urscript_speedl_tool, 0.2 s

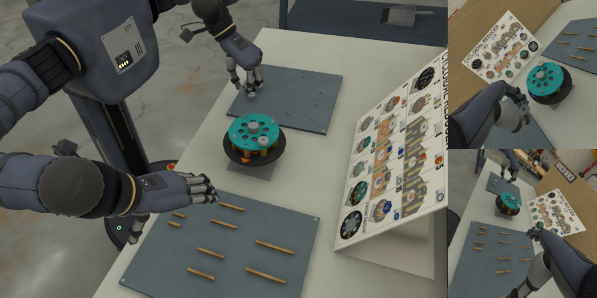R -141 515 330, 0 100 0, 78 0 63, 96, tips 15 -26 115, 21 119 115, 4 121 117, -12 121 113, -28 117 92. L -1 559 734, 0 100 1, -79 0 61, 17, tips 15 -29 124, 25 -61 126, 6 -61 125, -10 -43 56, -22 -41 51. Base. Camera 707, -7 73 68, 100 9 0

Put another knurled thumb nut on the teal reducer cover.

speedl(in_tool([0.000, 0.000, 0.000, 0.00, 0.00, 0.00]), a=5) # right
rq_move(0) # right
set_thumb([0.000, 0.000, 0.000]) # right
set_index([0.000, 0.000, 0.000]) # right
set_middle([0.000, 0.000, 0.000]) # right
set_ring([0.000, 0.000, 0.000]) # right
set_little([0.000, 0.000, 0.000]) # right
speedl(in_tool([0.215, -0.097, -0.028, -0.01, 0.00, -0.60]), a=5) # left
rq_move(249) # left
set_thumb([0.000, 0.000, 0.000]) # left
set_index([0.000, 0.000, 0.000]) # left
set_middle([0.000, 0.000, 0.000]) # left
set_ring([0.000, 0.000, 0.000]) # left
set_little([0.000, 0.000, 0.000]) # left
set_base([0.000, 0.000, 0.00])
